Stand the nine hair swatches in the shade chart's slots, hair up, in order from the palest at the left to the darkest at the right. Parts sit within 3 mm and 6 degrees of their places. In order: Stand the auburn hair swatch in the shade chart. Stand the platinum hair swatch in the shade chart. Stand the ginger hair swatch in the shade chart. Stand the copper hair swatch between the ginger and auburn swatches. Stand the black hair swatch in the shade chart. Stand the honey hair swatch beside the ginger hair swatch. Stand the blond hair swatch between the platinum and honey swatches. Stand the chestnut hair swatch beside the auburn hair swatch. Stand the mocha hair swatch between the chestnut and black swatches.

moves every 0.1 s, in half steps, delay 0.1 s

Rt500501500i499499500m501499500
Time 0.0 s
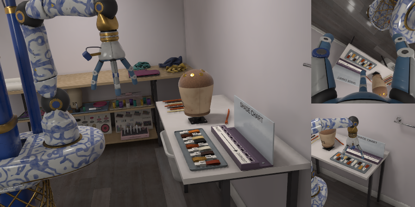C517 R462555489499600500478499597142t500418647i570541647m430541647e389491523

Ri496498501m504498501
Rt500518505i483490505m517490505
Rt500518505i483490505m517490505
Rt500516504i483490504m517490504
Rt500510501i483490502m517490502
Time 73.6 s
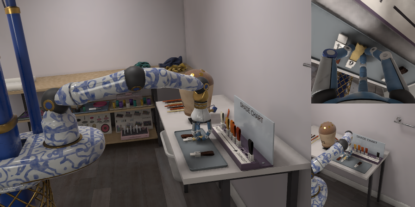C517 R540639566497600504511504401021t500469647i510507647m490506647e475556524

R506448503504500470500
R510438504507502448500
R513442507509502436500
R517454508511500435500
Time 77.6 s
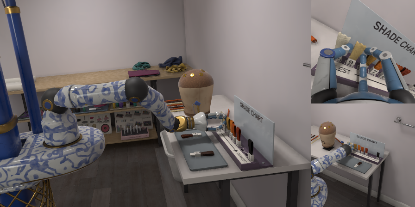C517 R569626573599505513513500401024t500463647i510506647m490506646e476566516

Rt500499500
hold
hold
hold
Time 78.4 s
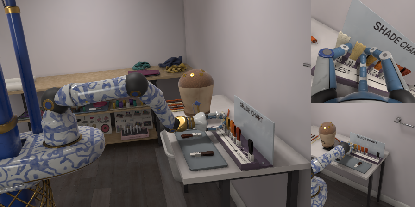C517 R569626573599504513513500401025t500462647i510506647m490506647e476560523

R494498497e497476531
R489498494e496480513
R475500495499500504500
R460498497487500513500
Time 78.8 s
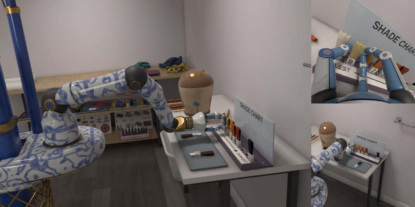C517 R566626572599506513513500401025t500462647i510506647m490506647e475555527

R446492500458496526500
R441488506431490533500
R448488507417482536500
R456492510411474536500
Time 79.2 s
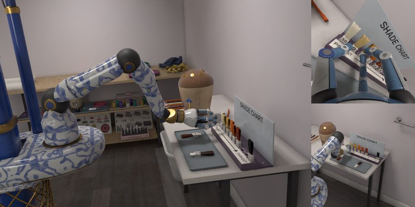C517 R553625573592537512529454416025t500462647i510506647m490506647e467534533

R459494513411466533500
R461494514415460532500
R459498516418454532500
R458502517421446535500
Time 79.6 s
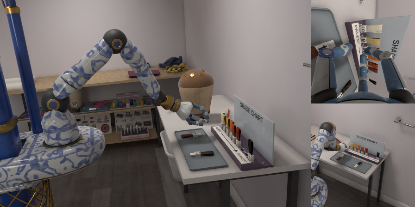C517 R545625575580560509558428463025t500462647i510506647m490506647e455520548

R459506519425440536500
R462506519431436536500
R463508520435432534500
R463508520441428534500
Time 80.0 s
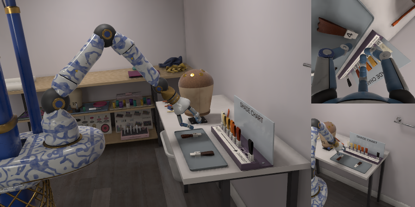C517 R535628580554584505576449541025t500462647i510506647m490506647e443517568

R463512514447424537500
R468516510451420539500
R472518509458416540500
R473518507466414540500
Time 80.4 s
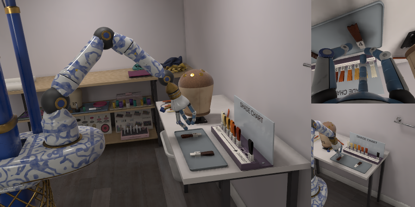C517 R528631582530595500549484586025t500462647i510506647m490506647e445521571

R475518506473414538500
R480518506480424534500
R486520503489446526500
R492518500494470514500
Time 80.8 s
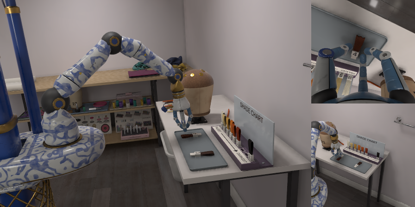C517 R523635583507600496498504600025t500462647i510506647m490506647e453527567

R497510500499488507500
hold
R500500500500500500500
hold
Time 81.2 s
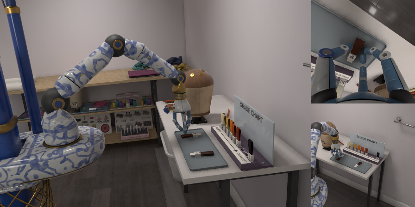C517 R522636583504600496492505600025t500462647i510506647m490506647e455528567

R500504500
R503518497501500499500
R503528497
R501524499
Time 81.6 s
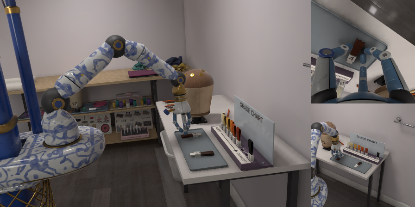C517 R523640583505600496492504600025t500462647i510506647m490506647e456530567

R500518500e501510510
R500512500
R500508500
hold
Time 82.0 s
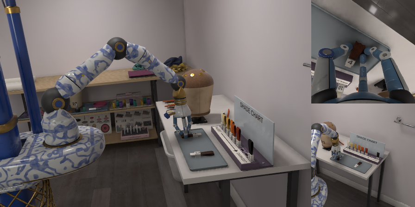C517 R523643583505600496493504600025t500462647i510506646m490506647e456531568

hold
Rt500503501
hold
Rt500504500
Rt500505500
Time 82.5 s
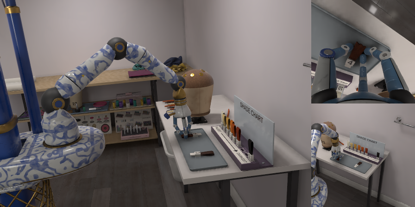C517 R523643583505600496493504600023t500465648i510506646m490506647e456531568

Rt500505499
Rt500505499
Rt500506498
Rt500506498m500500499
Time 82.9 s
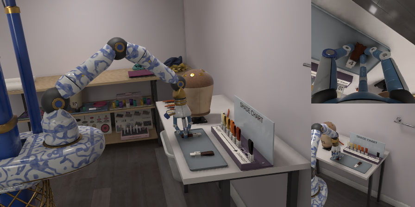C517 R523643582505600496493504600021t500468648i510506646m490506647e456531568

Rm499500499
Rt500505499m499499499
Rm499498500
Rt500504500m500496500
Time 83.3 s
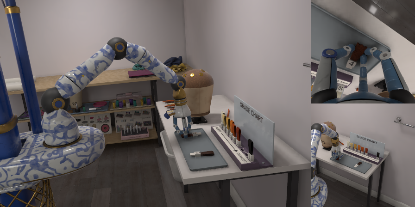C517 R523643582505600496493504600021t500469647i510507646m489507646e456531568

R501498499
R501484496500500497500
R506466491501504490500t500506499m501500500
R517454474510530473500t500507498
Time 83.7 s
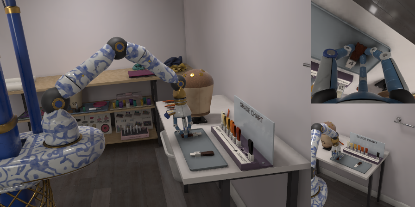C517 R523641582507600496493504600021t500469648i510507647m489506647e454528567

R529450456518558459500m502499499
R536456446528574455500t500507498m501497499
R539464443535580456500m501495499
R543468436544580462500t500507498i500498500m502495498
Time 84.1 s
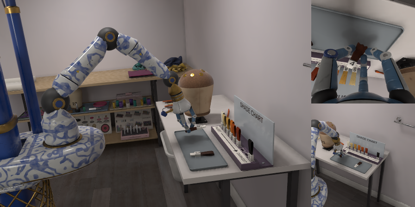C517 R531631573536593502536485592021t500471648i510508647m490508647e447517563

R545470432551580463500
R548474426556576466500
R548478423559570466500
R550476420565564466500e533512327
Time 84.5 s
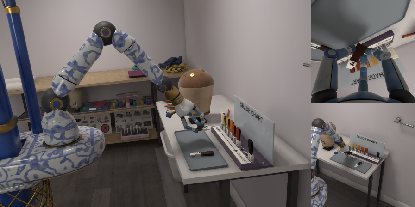C517 R541625557562578505569443544021t500471647i511509647m491508647e451514541

R552476422572560467500e528534326
R553480423580554467500e523560320
R553484423585548465500
R550488429587542465500
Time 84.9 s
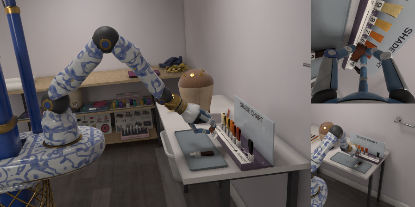C517 R554620539584553509553422466021t500471647i511508647m491507647e455525505

R548494435592536467500
R545498440595530470500
R545502446595524470500
R546504453595518470500
